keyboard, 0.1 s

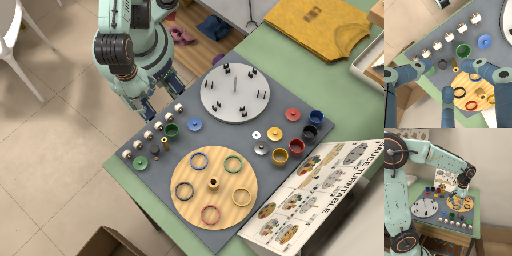R -212 930 565, 7 100 6, 94 -4 -33, 44, tips 0 -33 147, 25 14 147, -25 15 147. Base. Camera 1171, -6 89 45, 100 7 0

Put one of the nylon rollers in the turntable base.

> a16 f18 s14 i1 e4 x10 thumb 0 0 2 index 10 6 4 middle -10 6 4
